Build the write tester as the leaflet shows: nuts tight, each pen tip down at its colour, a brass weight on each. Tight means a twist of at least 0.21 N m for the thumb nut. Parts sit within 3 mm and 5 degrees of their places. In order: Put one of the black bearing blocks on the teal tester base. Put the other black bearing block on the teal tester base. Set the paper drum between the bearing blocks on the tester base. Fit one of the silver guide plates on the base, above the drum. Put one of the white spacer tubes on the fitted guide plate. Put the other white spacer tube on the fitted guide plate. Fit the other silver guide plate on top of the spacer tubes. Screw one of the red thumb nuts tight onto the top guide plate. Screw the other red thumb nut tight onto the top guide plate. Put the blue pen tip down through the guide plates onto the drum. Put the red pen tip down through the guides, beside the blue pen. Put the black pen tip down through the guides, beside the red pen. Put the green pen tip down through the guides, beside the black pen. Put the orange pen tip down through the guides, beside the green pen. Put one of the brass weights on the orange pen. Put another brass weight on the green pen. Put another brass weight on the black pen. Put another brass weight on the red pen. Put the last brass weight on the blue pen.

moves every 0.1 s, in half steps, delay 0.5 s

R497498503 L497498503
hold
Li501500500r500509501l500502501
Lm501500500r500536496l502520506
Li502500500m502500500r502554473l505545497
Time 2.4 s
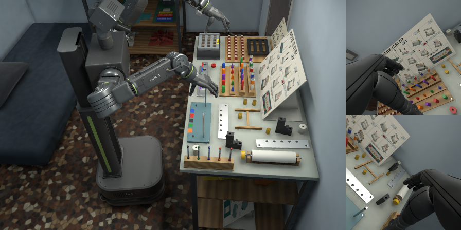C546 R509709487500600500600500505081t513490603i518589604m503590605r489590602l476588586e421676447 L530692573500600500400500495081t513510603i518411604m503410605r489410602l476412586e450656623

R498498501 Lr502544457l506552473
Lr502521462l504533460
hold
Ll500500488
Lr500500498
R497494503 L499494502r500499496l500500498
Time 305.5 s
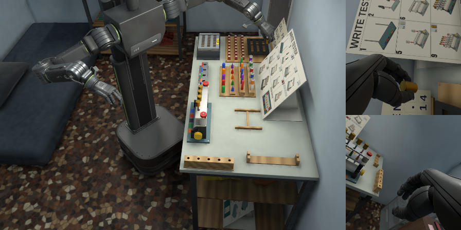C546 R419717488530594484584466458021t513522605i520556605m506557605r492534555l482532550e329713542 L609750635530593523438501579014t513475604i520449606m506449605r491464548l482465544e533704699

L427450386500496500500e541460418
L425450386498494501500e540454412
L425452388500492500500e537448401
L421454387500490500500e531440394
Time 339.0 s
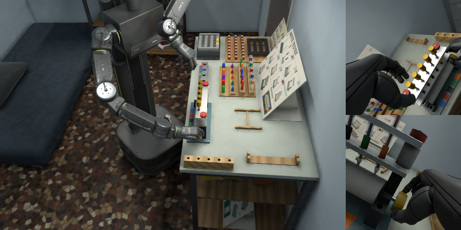C546 R503776487540588526592461489021t513517604i512562605m505538553r491535547l482535543e403727513 L494715537500600500412500548030t512482604i520440605m506439606r492466555l482467550e507643611

hold
R501498504501500502500
hold
hold
hold
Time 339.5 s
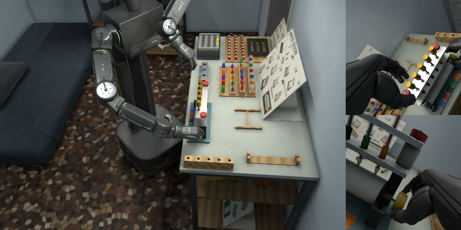C546 R503776487539588526592462489021t512517604i512562605m505538553r491535547l482535543e403727513 L494715537500600500412500548030t512482604i520440605m506439606r492466555l482467550e507643611

Rt501510498i502490498r500501500
Rt500503500i500497500
Rt500499500i500501500r500499500
Rt500499500i500501500r500499500
Rt500498500i500502500
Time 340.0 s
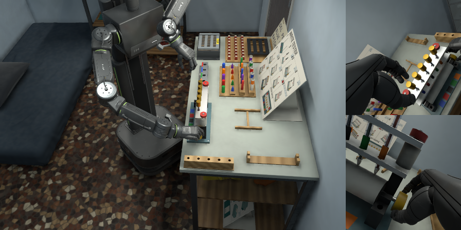C546 R503776487538588527592463489021t512517604i512562605m505538553r491535547l482535543e403726513 L494715537500600500412500548030t512482604i520440605m506439606r492466555l482467550e507643611

Rt500498500i500502500
Rt500495500i500505500m500500501r500500501l500500501
Rt500492500i500508500m500499505r500500503l500499503
R499498502t500494500m500500505r500499503l501497504
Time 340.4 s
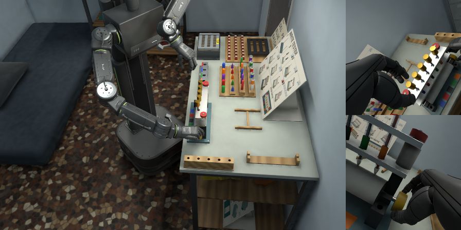C546 R503776487538588527592463489023t512515605i512563606m505538553r491535547l482535542e403726513 L494715537500600500412500548030t512482604i520440605m506439606r492466555l482467550e507643611

Rm500500505r500499505l500499503
Rm500500505
Rm500499504r500500503l500500501
Rm500499503r500500503l500500501
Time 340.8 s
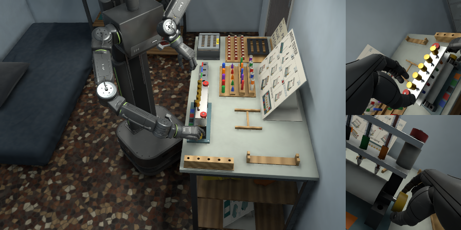C546 R503776487538588527592463489028t512512605i512567606m505538553r491535548l482535543e403726513 L494715537500600500412500548030t512482604i520440605m506439606r492466555l482467550e507643611

Rr500500502l500500502
hold
R498492501
R493484498l501499502
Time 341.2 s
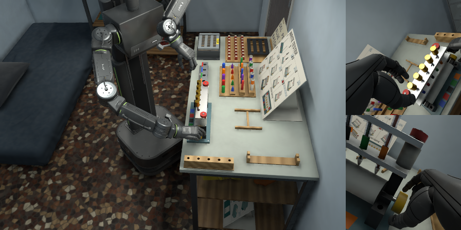C546 R503776487538588527592463489035t512507605i512572606m505537560r492534553l482534546e403726513 L494715537500600500412500548030t512482604i520440605m506439606r492466555l482467550e507643611

R488474495
R486466494
R488466495
R489472497
R493482498
hold
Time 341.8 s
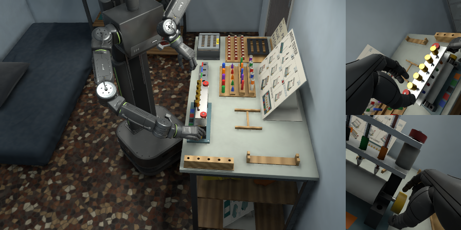C546 R502775487538588527592463489035t512507605i512572606m505536562r492534555l482533549e403726513 L494715537500600500412500548030t512482604i520440605m506439606r492466555l482467550e507643611

hold
hold
hold
R506510507499500502500t501502500i501499500
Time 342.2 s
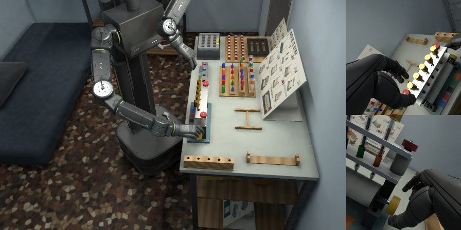C546 R500771486538588527592463489035t512507605i512572606m505536562r492533555l482533550e400723511 L494715537500600500412500548030t512482604i520440605m506439606r492466555l482467550e507643611

R511524511500500506500t501507500i501494500m500500499r500500499l500500499
R516534514t500501500i500499500m500500501r500501500l500501500
R516534512500500506500t500499500
R513524509m500500501r500500501l500500501
R506512507
